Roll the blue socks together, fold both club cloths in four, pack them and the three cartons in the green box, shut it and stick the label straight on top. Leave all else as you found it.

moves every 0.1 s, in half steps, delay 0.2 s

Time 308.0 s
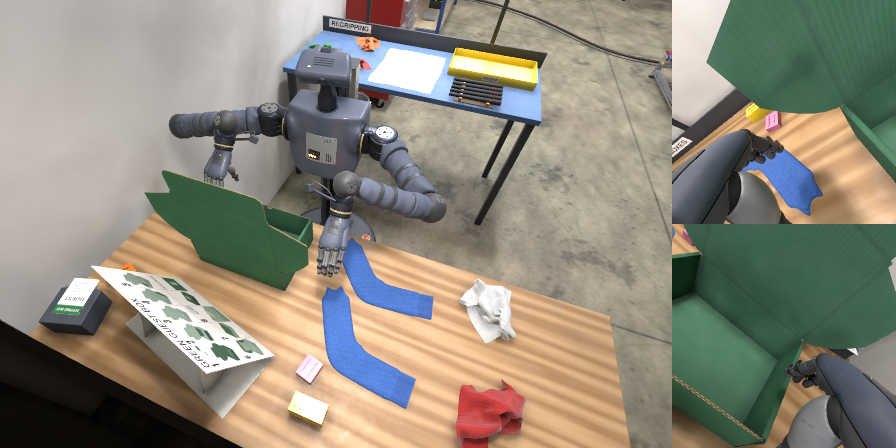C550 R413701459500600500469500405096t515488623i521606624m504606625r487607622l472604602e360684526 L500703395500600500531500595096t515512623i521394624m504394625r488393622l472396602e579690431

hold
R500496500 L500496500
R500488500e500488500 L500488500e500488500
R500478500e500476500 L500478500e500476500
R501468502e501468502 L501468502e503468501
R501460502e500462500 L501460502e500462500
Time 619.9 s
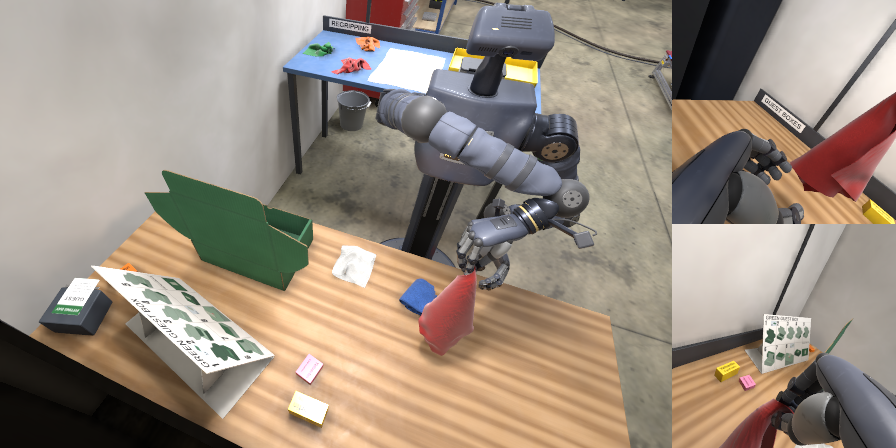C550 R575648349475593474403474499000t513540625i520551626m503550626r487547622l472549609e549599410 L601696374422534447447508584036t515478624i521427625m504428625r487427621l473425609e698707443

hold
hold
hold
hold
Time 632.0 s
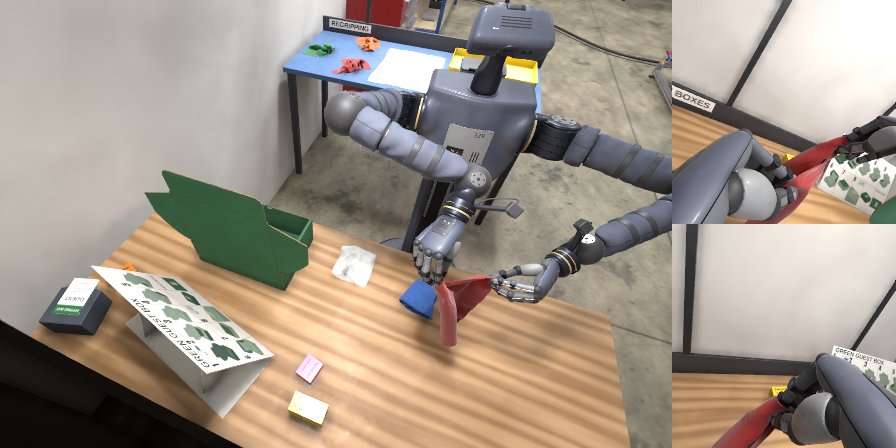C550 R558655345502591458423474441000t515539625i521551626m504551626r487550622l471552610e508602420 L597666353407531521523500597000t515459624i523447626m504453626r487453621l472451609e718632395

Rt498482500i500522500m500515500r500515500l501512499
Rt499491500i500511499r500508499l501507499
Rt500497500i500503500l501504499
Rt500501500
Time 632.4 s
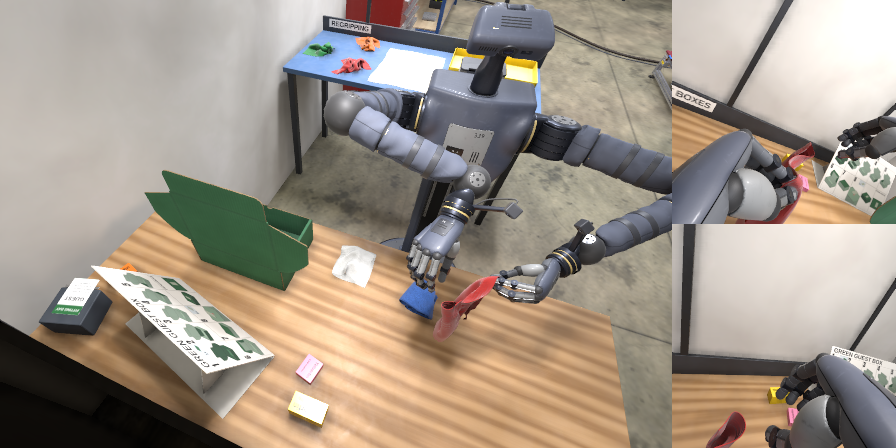C550 R558655345501591458423474442037t515521624i521573625m504572626r487571622l471571610e508602420 L597666353407531521522500597000t515459624i522448626m504453626r487453621l472451609e718632396

hold
Ri500499500l501501500
hold
hold
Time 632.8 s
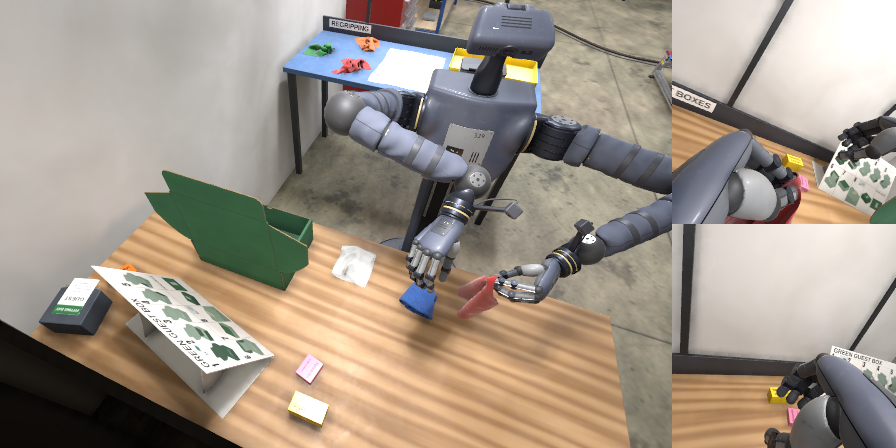C550 R558655345501591458423474442036t515521624i521572626m504572625r487572622l472574609e508602420 L597666353407531521522501598000t515459624i522448626m504453626r487453621l472451609e718632396

hold
hold
hold
R496502501499496498500 L504494499499504496500
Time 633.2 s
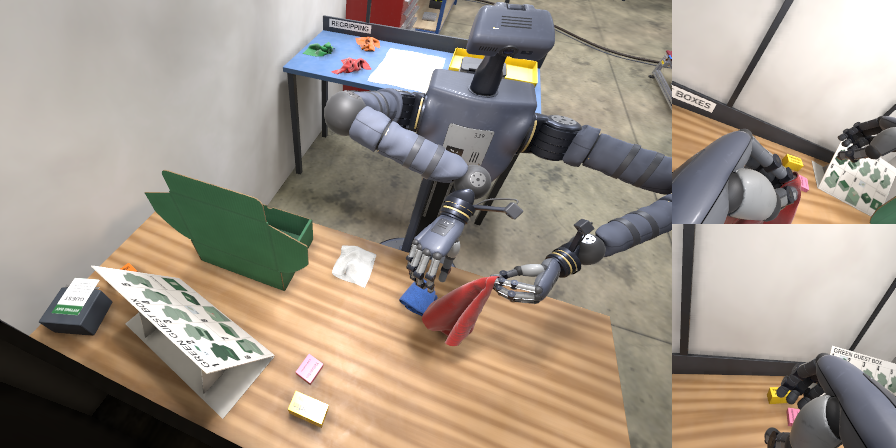C550 R558655345501591458423474442035t515522624i521572625m504572625r487572622l473575609e508602420 L597666353407531521522501598000t515459624i522448626m504453626r487453621l472451609e718632396

R492506502499490496500 L508488498495510491500
R487510504498486494500 L509482495491514486500
R483512506496482495500 L511480494489518480500
R481514506496480495500 L515476493489520480500e495460504
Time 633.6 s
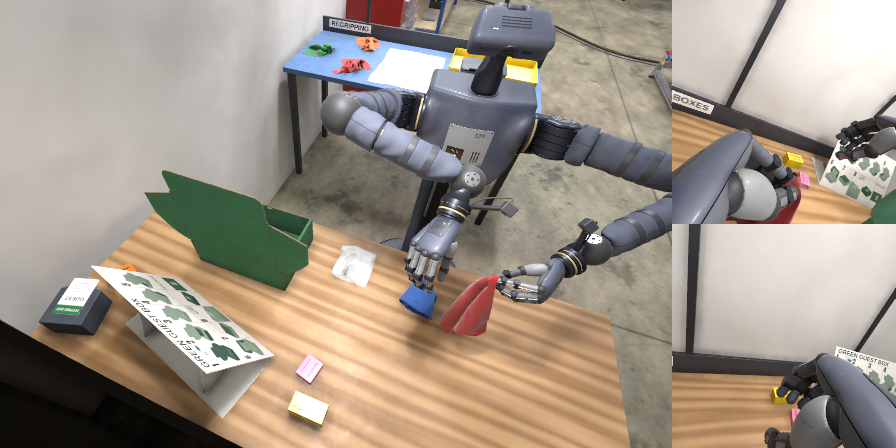C550 R556656346506590458426475437035t515522624i521572625m504572625r487572622l473575609e504604422 L599664352411537526528502596000t515459624i522448626m504453626r487453621l472451609e718627396

R483514506498480492500 L515476493488522481500e497476503
R485514505498480492500 L517478493487522479500e496482501
R483514506498480492500 L517476493489520478500e496486499
R483514506498480492500 L515476493489520480500e495490497
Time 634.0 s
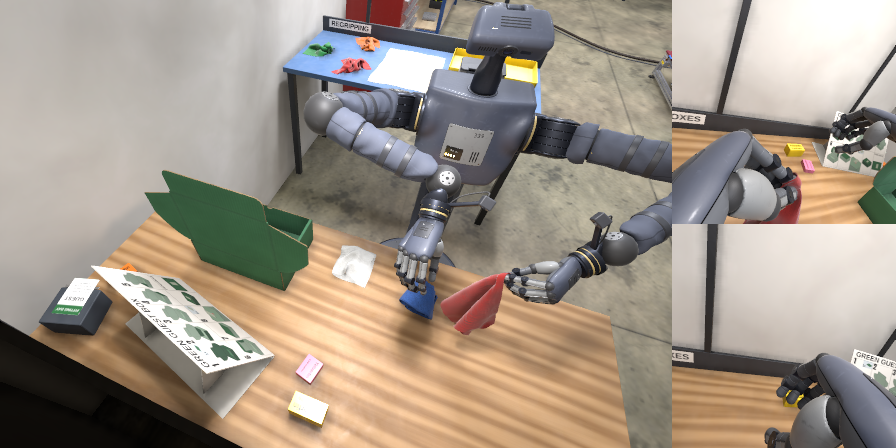C550 R553659347515589457434477428035t515522624i521572625m504572625r487572622l473575609e496607426 L602660351421551534542505591000t515459624i523448626m504453626r487453621l472451609e718621397

R482512504496480493500 L513478494488520481500e494498494
R482512504496480493500 L513478494488520481500e491498490
R483514506498480492500 L515478493489520480500
R483514506498480492500 L513476494489522480500
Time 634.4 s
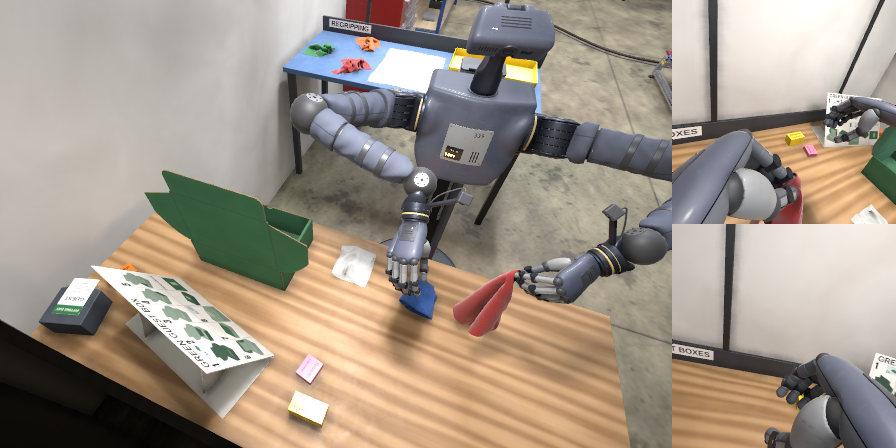C550 R550662347527587458445478419035t515522624i521572625m504572625r487572622l473575609e487612434 L606656350436565540556505583000t515459624i523448626m504453626r487453621l472451609e717619396

R483514506498480492500 L511476494488522481500
R484514503498482492500 L511480496486520482500
R489514504498482492500 L510482497484518482500
R495516504498484492500 L508486498479516486500
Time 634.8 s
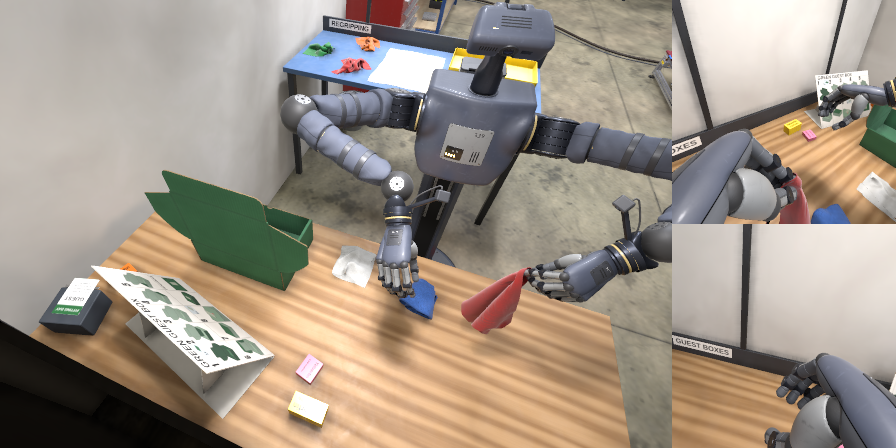C550 R547665349539584462458479412035t515522624i521572625m504572625r487572622l473575609e479618443 L610651349455579542571503571000t515459624i523448626m504453626r487453621l472451609e713615394

R501516504499488492500 L504492499474516492500
R506516504499490492500e494508508 L501494502473514494500
R506518504499490492500 L501496502473512496500
R506516504499492492500 L501496502473512496500
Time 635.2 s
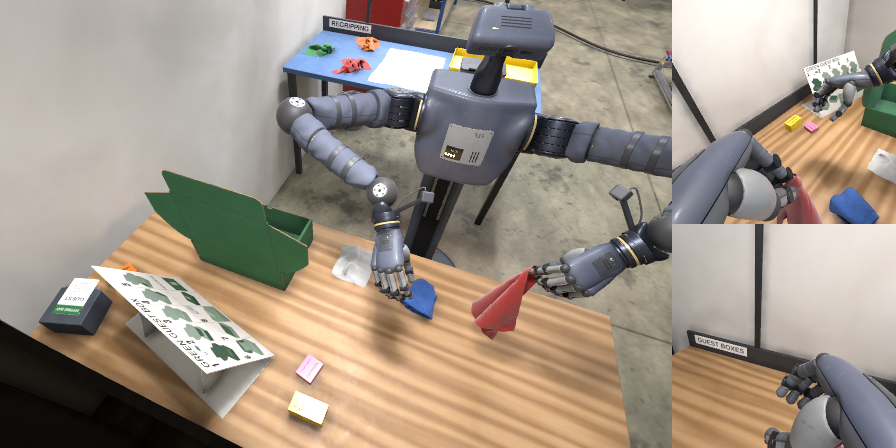C550 R547669350547581466466481408035t515522624i521572625m504572625r487572622l473575609e477621446 L612649348466589531579509561000t515459624i523448626m504453626r487453621l472451609e712613393

R506516504499492492500 L501496502472512497500
R507516502500490494500 L499498503472512497500e504494507
R508518504500490494500 L499498503473512494500
R508516504499490492500 L501498502473512494500
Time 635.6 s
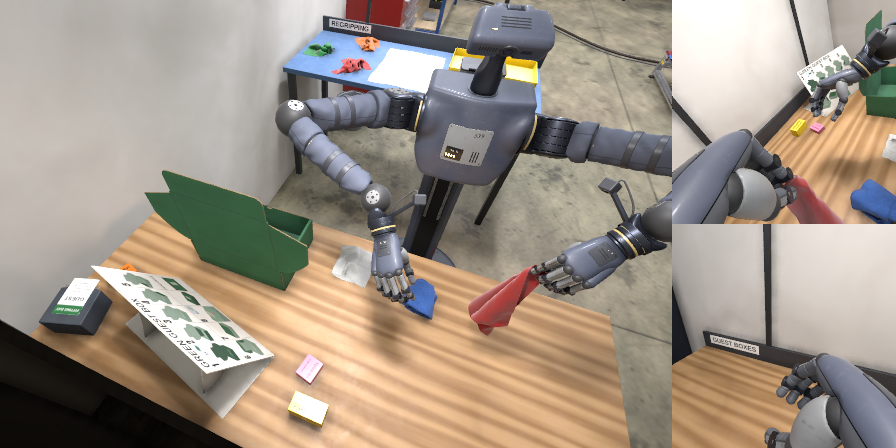C550 R548672350554578469472482406035t515522624i521572625m504572625r487572622l473575609e476624447 L612649347471595514584518550000t515458624i523448626m504453626r487453621l472451609e713613395

R506516504499492492500 L501496502472514497500
R506518504499492492500 L501496502472514497500
R507516502499490492500 L501498502473512496500
R507516502501490491500 L501500502473512496500
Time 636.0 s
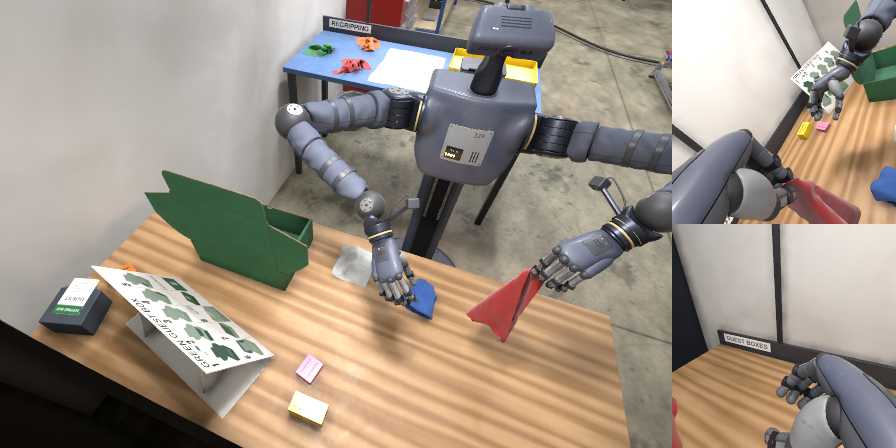C550 R550675351560575473477484404035t515522624i521572625m504572625r487572622l473575609e475626447 L612648347475597498589524539000t515458624i523448626m504453626r487453621l472451609e714612396

R508516504501490491500 L501498502473512496500
R506518504500490494500 L501498502473512496500
R508518504500492494500 L501498504472512497500e507498510
R508518504500492494500 L501500502472512497500
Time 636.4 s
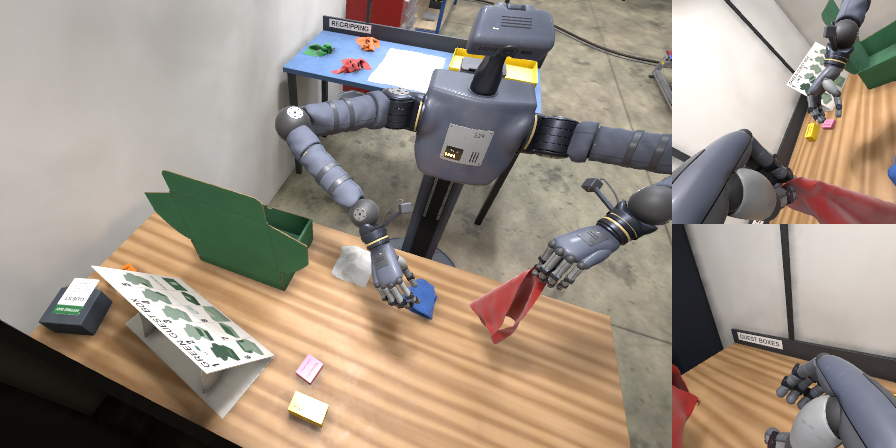C550 R552680352567571479485485402035t515522624i521572625m504572625r487572622l473575609e475628447 L612648347477595478593527523000t515458624i522448626m504453626r487453621l472451609e716614398

R506518504499490492500 L501500502473512494500
R508518504499490492500 L501500502473512494500
R507516502499490492500 L501500502472512497500
R507516502501492491500 L503500503472514497500
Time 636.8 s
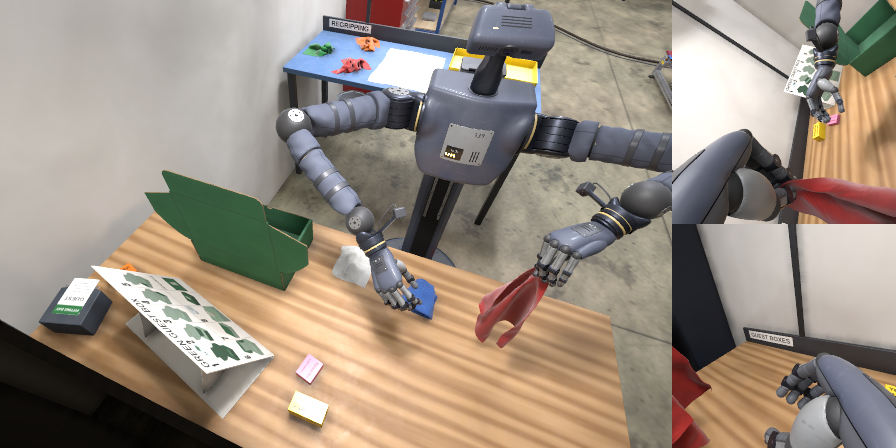C550 R554683353573567483491486401035t515522624i521572625m504572625r487572622l473575609e476629445 L612647346478589460596527508000t515458624i522449626m504453626r487453621l472451609e718614400

R508516504500492494500 L503500501473514496500
R508518504500490494500 L501500502473512496500
R508518504499490492500 L501502502473512496500
R507516502499492492500 L503502501473512494500
